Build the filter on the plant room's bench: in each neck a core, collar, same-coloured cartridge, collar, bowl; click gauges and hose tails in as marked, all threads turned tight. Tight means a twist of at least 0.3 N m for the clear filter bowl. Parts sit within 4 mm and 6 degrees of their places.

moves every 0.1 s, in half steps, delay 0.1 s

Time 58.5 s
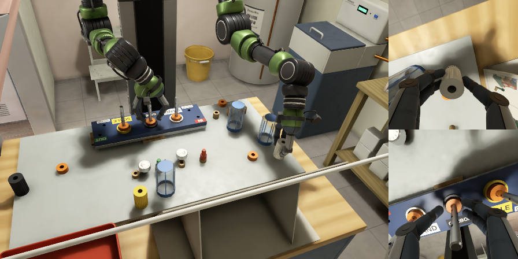C542 R471662447500600498401500488037t500471646i512526647m488526647e414623522 L575662417500600500495500400029t500523645i512477647m488477646e539610513

R486400492500508500500i500511499 L403430547501518501500
R473398479500518500500i500505499 L394442553501520501500
R453418465500530500500 L387452554501522501500
R442446454500538500500t500499500 L384460557500524500500
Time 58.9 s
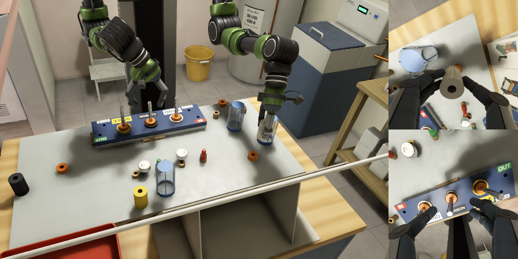C542 R469646445500600497400500494061t500461646i512539647m488538647e416622518 L559650425500600500485500401029t500523645i512477647m488477646e533615520

R433472448500544500500 L383466559500526500500
R430486445500546500500 L383470559501528501500
R428496445500546500500 L383470559501528501500
R429502444500546500500 L382472557501530501500
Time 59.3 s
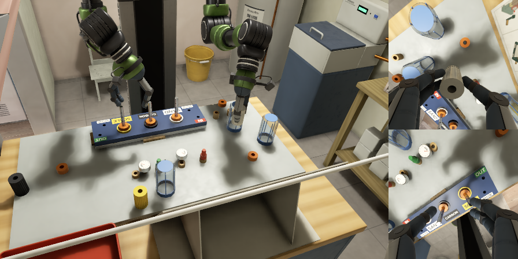C542 R458641436500600498402501520062t500460646i512539647m488539647e416622515 L539644434500600500469500405029t500523645i512477647m488477646e526619529

R429508444500546500500 L382472557501530501500
R429512444500546500500 L383472559501532501500
R428512442500546500500 L383472559501534501500
R426512441499546501500 L383472559500534500500
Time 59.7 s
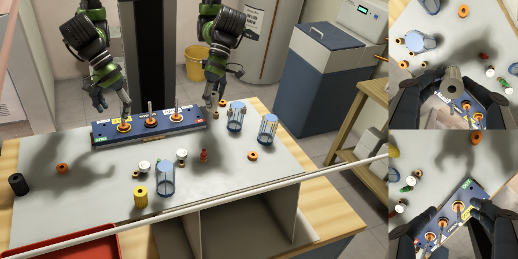C542 R444642424500600499413501549062t500460646i512539647m488539647e415622511 L516639445500600500450500413029t500523645i512477647m488477646e520621538

R425512440499546501500 L384474557501534501500
R422512440499546501500 L390474554501534501500
R420512438500546500500 L404480549500532503500
R422512437500546500500 L420486541500528503500
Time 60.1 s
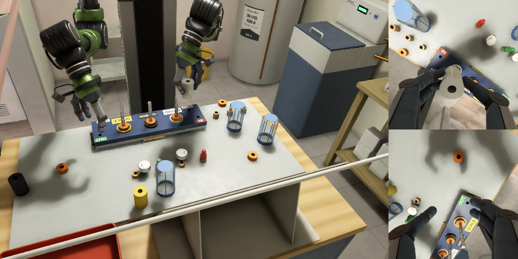C542 R432644415500600499427501569062t500460646i512539647m488539647e414621508 L499635453501600500436500424029t500523645i512477647m488477646e518622541

R420514435500546500500 L445498530501520501500
R419514434499546501500 L465504519501512501500
R418514433499546501500 L483506511
R415514433499546501500
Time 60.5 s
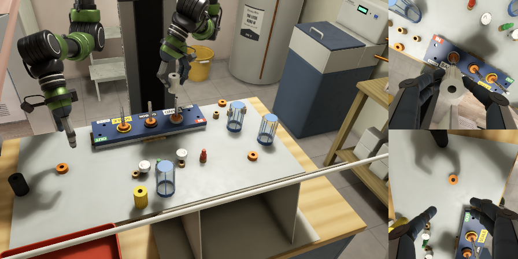C542 R418647403500600500449500586062t500460646i512539647m488539647e412620501 L489634458500600500427500431029t500523645i512477647m488477646e517622543

R413512431500546500500
R412514430500546500500
R410518428500546500500
R413526431499544501500
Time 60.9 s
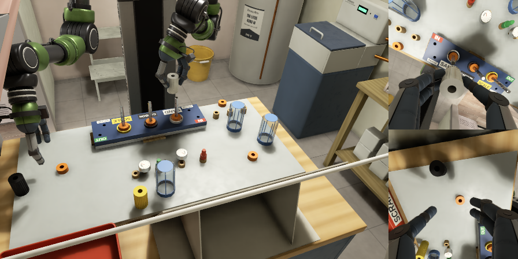C542 R403650390500600500474500597062t500460646i512539647m488539647e409616492 L489635458500600501427500432029t500523645i512477647m488477646e517622543

R425532440499538501500
R442538454499528501500
R463534472499518501500
R482528487
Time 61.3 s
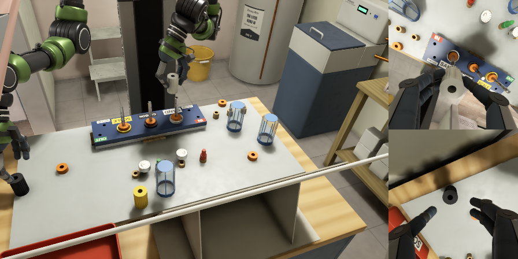C542 R391656380500600500496500600062t500460646i512539647m488539647e405612482 L489635458500600501427500432029t500523645i512477647m488477646e517622543

R494516497497504500500
hold
hold
hold
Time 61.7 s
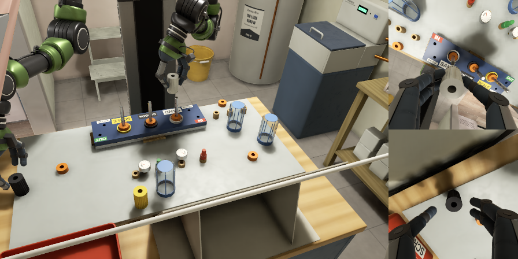C542 R389659378500600500498500600062t500460646i512539647m488539647e404611481 L489635458500600501427500432029t500523645i512477647m488477646e517622543

R501498501
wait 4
R503496503 L503500503
hold
R503496503
L503500503
hold
hold
R501512504501500501500t500504500i500496500m500496500 L507502496499500499500
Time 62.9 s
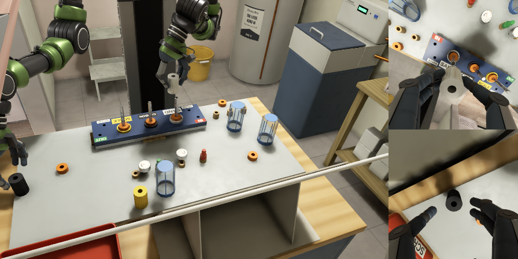C542 R389659378500600499498501600062t500460646i512539647m488539647e404611481 L489635458500600501427500432029t500523645i512477647m488477646e517622544

R501528504t500505500i500495500m500495500 L514504489497500497500
R501546504t500505500i500495500m500495500 L518508484
R500552503t500505500i500495500m500495500 L517510486499500496500
R500546503t500505500i500495500m500495500 L511512491
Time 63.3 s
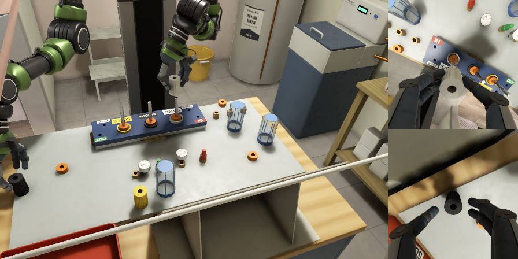C542 R389663379500600500498500600054t500464646i512535647m488535647e404611481 L491636456501600500427500432029t500523645i512477647m488477646e517622543

R500534503t500505500i500495500m500494500 L507512496
R500518503t500506500i500495500m500494500 L504512501
Rt500506500i500495500m500494500 L503514503
Rt500506500i500495500m500494500 L501522504
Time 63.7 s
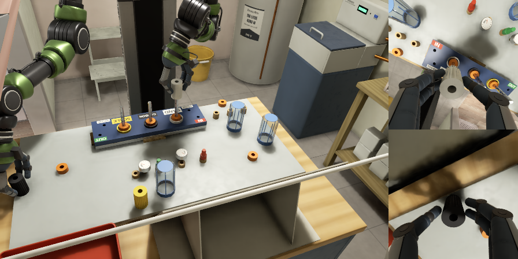C542 R389670379500600500498500600042t500470646i512530647m488529647e404611481 L492638455502600500427501432029t500523645i512477647m488477646e517622543

Rt500506500i500495500m500494500 L501532501
Rt500506500i500495500m500494500 L501552501
Rt500501500i500495500m500499500 L501568501
Rt500503499i500499500m500497499 L501576501
